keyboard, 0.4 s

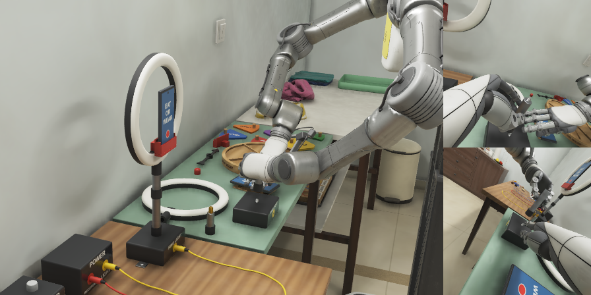R 177 668 1564, -5 99 -10, -48 -12 -87, 40, tips 30 105 101, 29 155 105, 5 165 111, -19 157 105. L 126 554 1415, 17 52 84, 97 6 -24, 13, tips 16 -38 134, 25 -68 135, 6 -65 135, -11 -62 131. Base. Camera 1490, 1 33 94, 100 -4 0

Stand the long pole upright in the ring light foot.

R> f7 s1 x1 L> a2 f25 w12 i3 q1 l4 x13
